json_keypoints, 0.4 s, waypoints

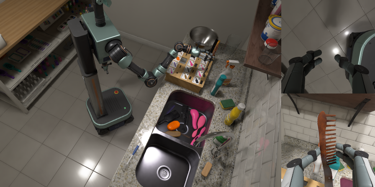R 656 -505 1205, 72 -69 -9, -64 -71 28, 37, tips 0 -27 145, 12 27 147, -12 27 147. L 132 352 386, 7 13 -99, -2 -99 -13, 32, tips 0 25 145, 12 -24 147, -12 -23 146. Base. Camera -262 -1120 2193, 28 47 -84, 89 -46 4
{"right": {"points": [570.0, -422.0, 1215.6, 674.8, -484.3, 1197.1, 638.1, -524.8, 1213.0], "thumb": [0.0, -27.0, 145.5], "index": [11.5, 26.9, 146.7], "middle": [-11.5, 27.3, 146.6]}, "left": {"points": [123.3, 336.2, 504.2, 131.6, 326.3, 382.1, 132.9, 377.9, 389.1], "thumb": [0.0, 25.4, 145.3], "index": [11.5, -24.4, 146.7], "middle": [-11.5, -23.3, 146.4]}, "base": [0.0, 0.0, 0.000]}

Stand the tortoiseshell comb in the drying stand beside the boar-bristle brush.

{"right": {"points": [691.3, -331.6, 1196.1, 785.1, -409.4, 1194.1, 753.0, -436.7, 1194.4], "thumb": [0.0, -12.3, 141.1], "index": [11.5, 15.6, 143.3], "middle": [-11.5, 16.0, 143.8]}, "left": {"points": [122.6, 336.6, 504.0, 131.0, 326.4, 381.9, 132.3, 378.3, 388.9], "thumb": [0.0, 25.5, 145.3], "index": [11.5, -23.9, 146.7], "middle": [-11.5, -24.0, 146.1]}, "base": [-0.3, 0.0, 0.000]}
